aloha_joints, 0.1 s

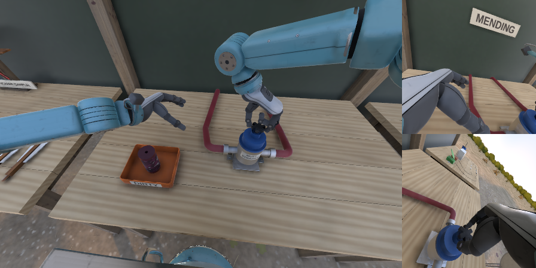R joints 120 6 -120 79 112 -107 170, 485 -131 193, 0 -1 -100, -31 -95 1, 23, tips 15 21 124, 15 74 125, 6 43 68. L joints 75 62 -78 128 32 -39 118, 506 109 202, 17 -80 -57, -98 -20 -1, 96, tips 15 12 123, 21 -106 124, 4 -106 126. Torso joints 290. Base. Camera 152 9 522, 65 7 -76, 11 -99 0
[1.301, 1.079, -1.353, 2.236, 0.564, -0.685, 2.059, 1.00, 0.015, 0.012, 0.123, 0.021, -0.106, 0.124, 0.004, -0.106, 0.126, 2.103, 0.107, -2.092, 1.380, 1.963, -1.861, 2.966, 0.24, 0.015, 0.021, 0.124, 0.015, 0.074, 0.125, 0.006, 0.043, 0.068, 0.290, 0.000, 0.000, 0.000]

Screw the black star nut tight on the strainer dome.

[1.299, 1.078, -1.354, 2.235, 0.561, -0.684, 2.060, 1.00, 0.015, 0.013, 0.124, 0.021, -0.106, 0.125, 0.004, -0.105, 0.126, 2.157, 0.151, -2.094, 1.584, 1.796, -1.763, 2.752, 0.36, 0.015, 0.013, 0.124, 0.015, 0.081, 0.125, 0.006, 0.043, 0.072, 0.291, 0.000, 0.000, 0.000]
